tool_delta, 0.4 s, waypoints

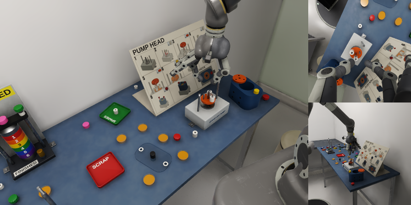R 163 506 672, -4 100 2, -92 -4 38, 27, tips 0 -26 176, 30 124 157, 0 24 178, -30 124 157. Base. Camera 703, -5 68 74, 100 7 0

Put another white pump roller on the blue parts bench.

R477485550500501488499t500500500i500500500m500499500r500500500 B500500500
